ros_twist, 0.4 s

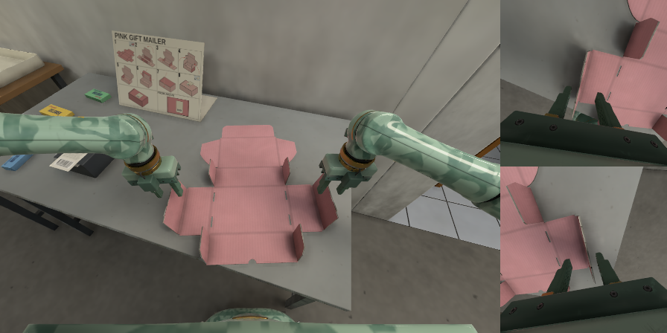R 435 -220 885, -1 9 -100, 3 -100 -9, 45. L 425 218 886, 0 -8 -100, 3 -100 8, 45. Base. Head 0 52. Camera 145 0 1357, 62 0 -79, 0 -100 0

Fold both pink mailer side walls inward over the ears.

right_twist: {linear: {x: 0.001, y: -0.008, z: -0.048}, angular: {x: 0.00, y: 0.00, z: 0.00}}
right_gripper: {position: 0.052}
left_twist: {linear: {x: -0.002, y: 0.008, z: -0.049}, angular: {x: 0.00, y: 0.00, z: 0.00}}
left_gripper: {position: 0.052}
cmd_vel: {linear: {x: 0.000, y: 0.000}, angular: {z: 0.000}}
head: {pan: 0.00, tilt: 0.00}
